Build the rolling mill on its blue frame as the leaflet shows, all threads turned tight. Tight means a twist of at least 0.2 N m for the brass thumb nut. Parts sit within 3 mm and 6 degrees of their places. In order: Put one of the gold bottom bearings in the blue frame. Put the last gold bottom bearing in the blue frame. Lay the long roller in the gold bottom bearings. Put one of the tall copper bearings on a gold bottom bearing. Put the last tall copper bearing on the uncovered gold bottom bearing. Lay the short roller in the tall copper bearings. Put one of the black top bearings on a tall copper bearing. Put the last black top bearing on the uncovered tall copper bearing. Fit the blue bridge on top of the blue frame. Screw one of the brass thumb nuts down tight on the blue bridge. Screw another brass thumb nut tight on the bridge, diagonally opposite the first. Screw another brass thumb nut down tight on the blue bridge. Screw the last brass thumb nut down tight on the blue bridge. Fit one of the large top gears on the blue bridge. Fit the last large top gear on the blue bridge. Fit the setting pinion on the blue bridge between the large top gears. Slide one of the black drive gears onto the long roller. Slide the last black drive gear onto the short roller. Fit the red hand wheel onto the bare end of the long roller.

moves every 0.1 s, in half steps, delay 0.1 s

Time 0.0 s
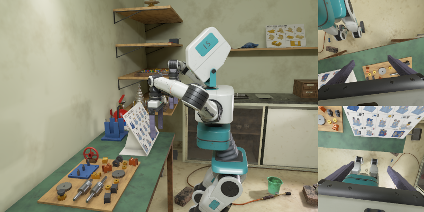C514 R524590609500600500527500596128e549535679 L496604524500600500473500404128e534545459

hold
R500494500 L500494500
R500482500e500482500 L500482500e500482500
R500466500e500464500 L500466500e500464500
R500454500e500456500 L500454500e500456500
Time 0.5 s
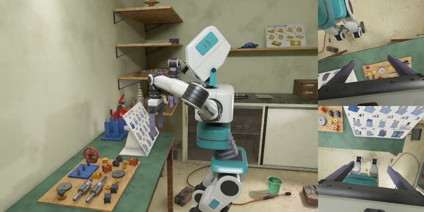C514 R524587609500600500527500596128e549533679 L496601524500600500473500404128e535543460

R500450500e500456498 L500450500e500456502
R500454500e500458498 L500454500e500456502
R500458500e500460500 L500460500e500458500
R500464500e500460502 L500464500e500462500
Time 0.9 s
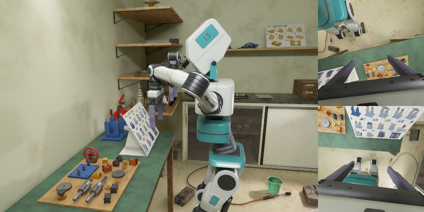C514 R524577609500600500527500596128e549523679 L496590524500600500473500404128e535533460

R500476500e500466502 L500476500e498468498
hold
hold
hold
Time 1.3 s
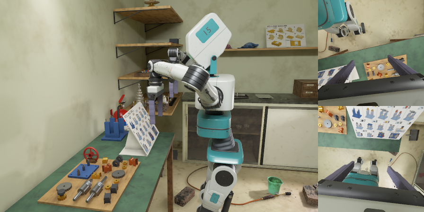C514 R524573609500600500527500596128e549517679 L496586524500600500473500404128e534527460

hold
hold
R506502519
R512506542
R519508568
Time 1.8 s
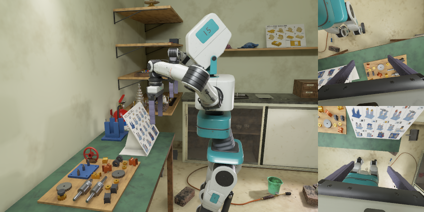C514 R525573612500600500527500596128e551519683 L496586524500600500473500404128e534527460

R525510585
R528512594e562532573
R528512598e569534568
R528510598e572542562
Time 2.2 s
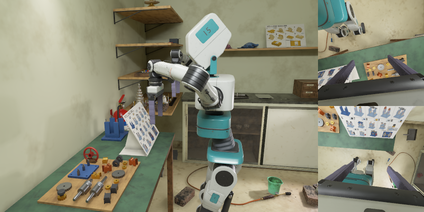C514 R530575631500600499527501596128e564526699 L496586524500600500473500404128e534527459

R528512596e573546554
R528512596e575546548
R528510598
R530510598
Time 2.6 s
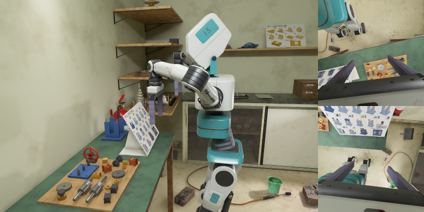C514 R536578652500600499527501596128e581537710 L496586524500600500473500404128e534527459

R528512598
R528512598
R526512593e577534510
R522508579e568514501
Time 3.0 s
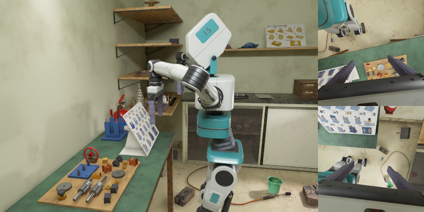C514 R542580671500600499527501596128e594546714 L496586524500600500473500404128e534527459

R517506564e553506498
R514504556e545502497
R513504550e537502496
R511504543e527500495
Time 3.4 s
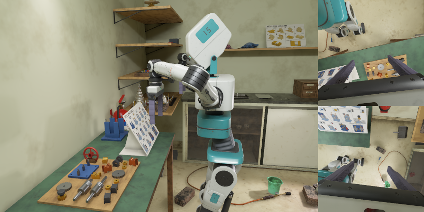C514 R547582688500600499527501596128e609549714 L496586524500600500473500404128e534527459

R509504531e519500496
R504502517e512498497
R501500508
hold
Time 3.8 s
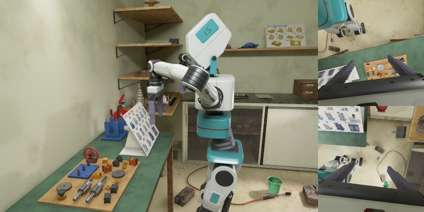C514 R548583693500600499527501596128e612549713 L496586524500600500473500404128e534527460

hold
hold
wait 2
L500500498
L498500496500498500500
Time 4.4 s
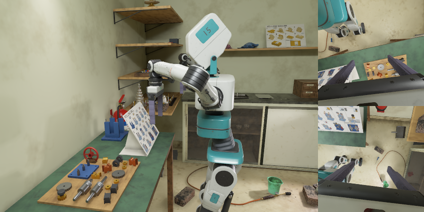C514 R548583694500600500527500596128e612549713 L496586524500600500473500404128e535527459

L499498492
L497496488502496502500e513502493
L496496485502494502500e515502492
L498496484502494500500e515504492
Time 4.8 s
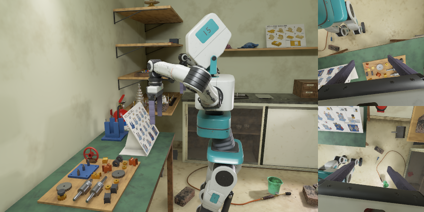C514 R548583694500600500527500596128e612549713 L496585521499600501476501403128e537528458

R500502500 L496498479502492500500e517508490
L496496477502492502500e517510488
L497496475502490502500e520512486
L499498474502490500500e522512486
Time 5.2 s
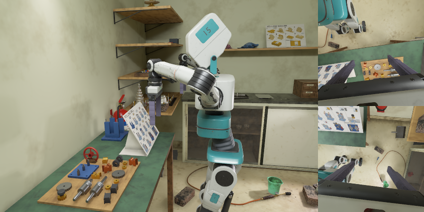C514 R548583694500600500527500596128e612549713 L495585516498600503482502402128e541530455

L499498474504490500500e522518486
L497498474506490501500e520524484
L499502474506492501500e520524484
L501504476506492501500e520524486
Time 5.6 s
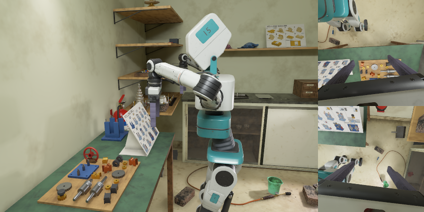C514 R548583694500600500527500596128e612549713 L495584511497600507489507401128e545536452

L500504478506492499500e515526488
L498504480506492499500e511528489
L500508484508494499500e509534489
L499510488508496499500e507532491
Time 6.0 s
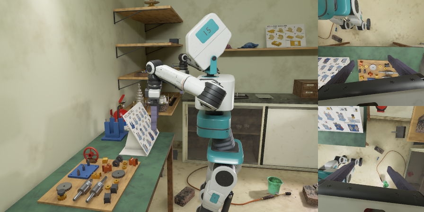C514 R548583694500600500527500596128e612549713 L494586506497599513495513401128e548543449

L499510490508498497500e503532492
L499510494506500497500e495536493
L498510498506502499500e492536495
L496512502506502499500e488536497
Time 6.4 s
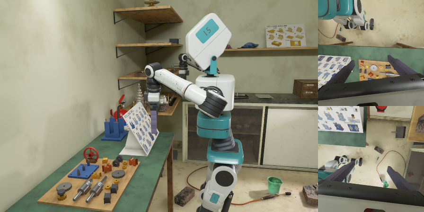C514 R548583694500600500527500596128e612549713 L494588505498598519496519402128e548549447

L496510504506504497500e484530500
R500500500 L493508507504506496500e478526502
L495508510502506498500e474526501
L493506511502506500500e475520503
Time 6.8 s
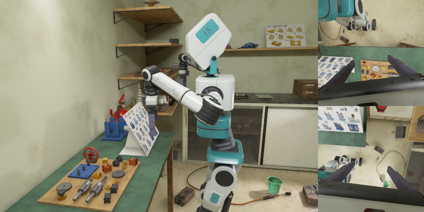C514 R548583694500600500527500596128e612549713 L493590506501597523492523403128e544557447

L493504513500508500500
L491502511498510498500
L491500511498510500500
L491498511496508502500e471504511
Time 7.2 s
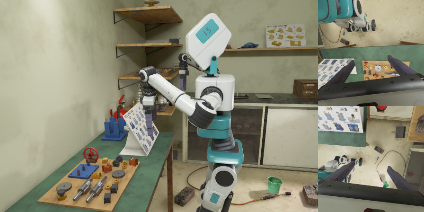C514 R548583694500600500527500596128e612549713 L491591509504597522486523404128e538560449

Re500498498 L491494509494508501500e475494509
Re500500498 L491494507494508501500e477488510
Re500502498 L491492505492508501500e479488510
L492492503492508501500e478486514
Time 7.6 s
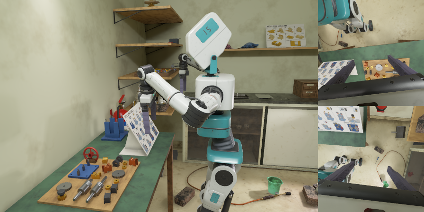C514 R548583694500600500527500596128e612549713 L489590511504598518480518404128e534559451

L490490503492506503500e481484512
L492490499492504503500e487484509
L492488497492504503500e487484509
L492488497492504503500e489480509
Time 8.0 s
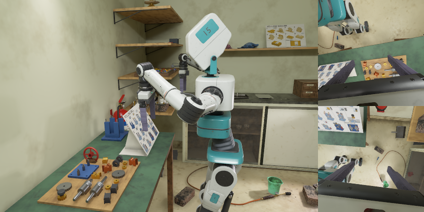C514 R548583694500600500527500596128e612549713 L487587511503599510475511404128e529555454

L492490497492504503500e491482507
L494490495492502503500e491486507
L497490494492502501500e493486505
L496492496494502501500e495484506
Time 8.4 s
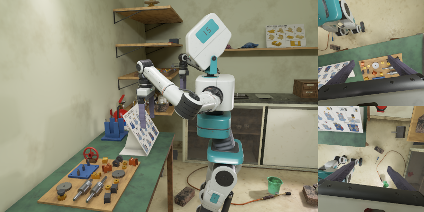C514 R548583694500600500527500596128e612549713 L486585510501600504473504404128e527551455

L496492496496500502500e498488504
L496494496496500502500e498490504
L498496498496500502500
L498496498
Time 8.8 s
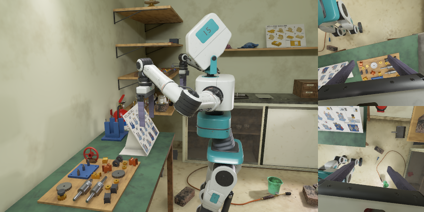C514 R548583694500600500527500596128e612549713 L485583509500600500473500404128e527549456

hold
hold
hold
B500500496
B500500485
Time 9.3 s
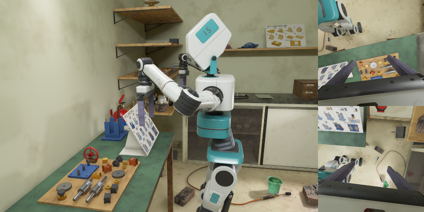C514 R548583694500600500528500596128e613549713 L485583509500600500473500404128e526549456

B500500469
R502500502 L500500504 B500500454
B500500442
B500500435
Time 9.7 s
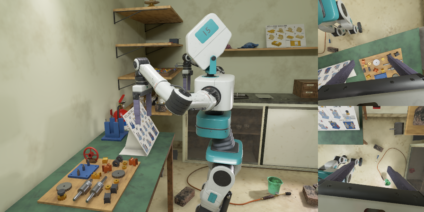C514 R561583698500600500538500593128e631549710 L478583521500600500462500407128e511549466

B500500433
L500500500 B500500435
L500500500500502500500 B500500441
B500500450
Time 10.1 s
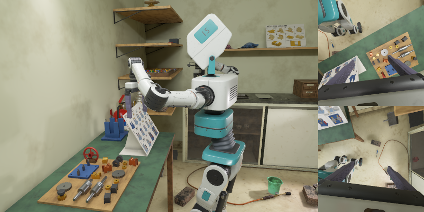C514 R584583702500600500554500584128e651549702 L470583543500600500446500416128e494549480

B500500464
R499500498 L499500498 B500500480
B502500491
R498500499 L499500496500498500500 B508500486
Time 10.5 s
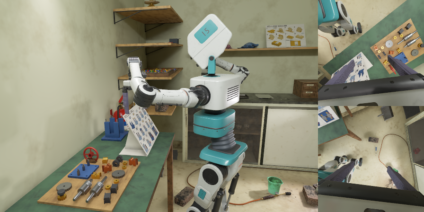C514 R599583702500600500563500577128e665550694 L467583558500600500436500423128e483549493

R498500501 L498500501 B517500470
R499502504 L497502505500500500500 B526499453
B532498442
R501502502 L501500504 B535498436
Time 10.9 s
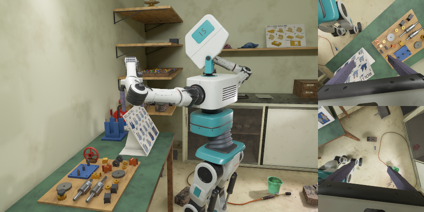C514 R604583705500600500570500572128e670549692 L460583572500600500430500428128e472549506

B535498435
B533498440
B528498450
B520499463
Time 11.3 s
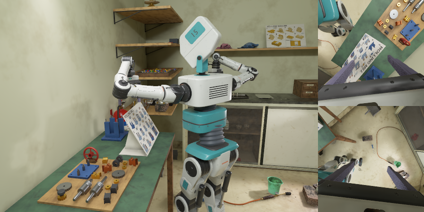C514 R619583712500600500583500555128e681550685 L451583613500600500417500445128e446548549

L499500496 B510500480
R500498497
hold
L500498497
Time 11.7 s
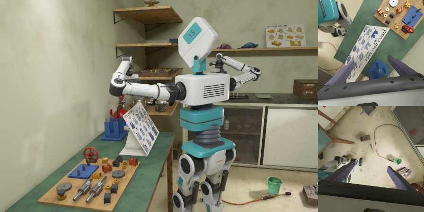C514 R623583713500600500586500551128e683549683 L450583623500600500414500449128e443549556

hold
R498500501
hold
hold
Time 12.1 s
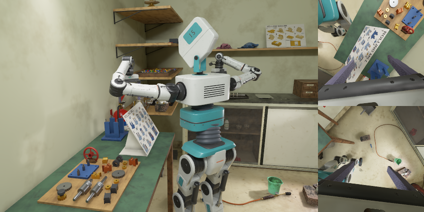C514 R623583713500600500586500551128e683549683 L450583622500600500414500449128e443549556

hold
E502501
E519505
E548514
E580523
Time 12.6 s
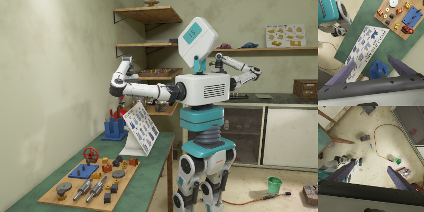C514 R623583713500600500586500551128e683549683 L450583623500600500414500449128e443549556

E601529
E602529
E582523
hold
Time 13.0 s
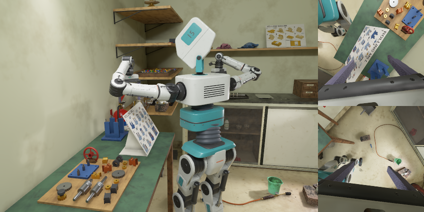C514 R623583713500600500586500551128e683549683 L450583623500600500414500449128e443549556

hold
hold
hold
hold
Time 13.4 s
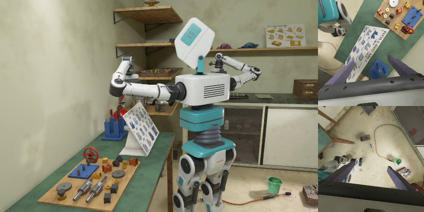C514 R623583713500600500586500551128e683549683 L450583623500600500414500449128e443549556

hold
hold
L492490499500494500500
L476482500500482500488e504484498
L446500500500460500500e504490494
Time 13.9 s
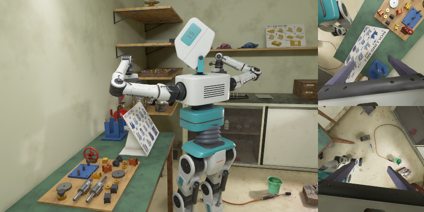C514 R623583713500600500586500551128e683549683 L447581622500600500417500444128e444547556

L420522498500438500478e501506492
L411536485500426498500
L415538471500422500490
L426540450500422502500
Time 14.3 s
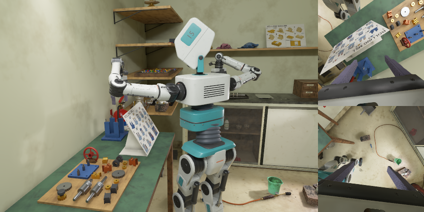C514 R623583713500600500586500551128e683549683 L429587619502600500457501410096e444550553

L436542433498424502490
L444544422498424500500
L449546420498424502490
L457548419498424502500
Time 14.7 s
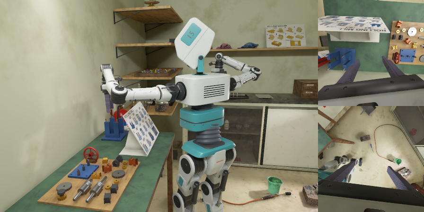C514 R623583713500600500586500551128e683549683 L416597603502600500515500401076e448560542

L468550420500424502491
L480556421500424502500e534552451
L492562422498424500490e538546451
L502566424498424500500e548530444
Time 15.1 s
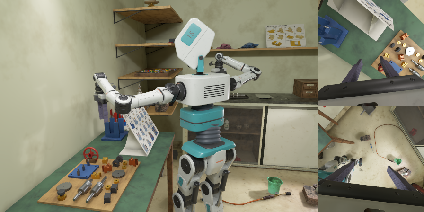C514 R623583713500600500586500551128e683549683 L411610585501600501567500426057e455570531

L508568421498424502490e557506435
L512570421500424502500e561496437
L516568422500424500491
L516566426498426500500
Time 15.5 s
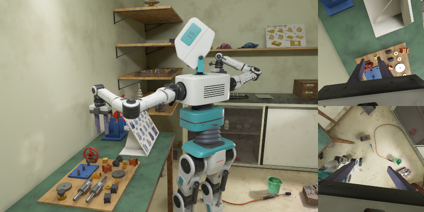C514 R623583713500600500586500551128e683549683 L413623570500600501595500469038e465571521

L513564433498434500500
L509556457500458500500e532512479
L505544482500482500500e517512491
L500530496e506508498
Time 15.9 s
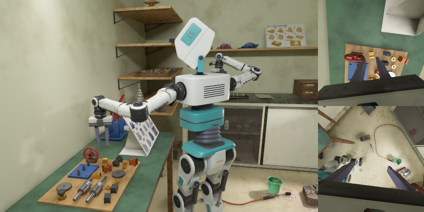C514 R623583713500600500586500551128e683549683 L416638558500600500599500510038e476574513

L500516500
L500506500
hold
hold
hold
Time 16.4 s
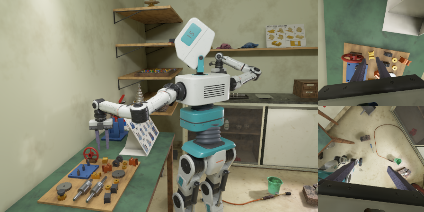C514 R623583713500600500586500551128e683549683 L416640558500600500599500510038e476574513

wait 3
L502516502500502502500
L504532502500506502500
L504548500
L502558498e500510502
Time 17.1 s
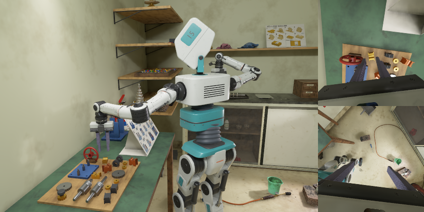C514 R623583713500600500586500551128e683549683 L416646558500600500600500507038e476574513

L500562498e496510504
L500560500e496508504
L500546500
L500530500
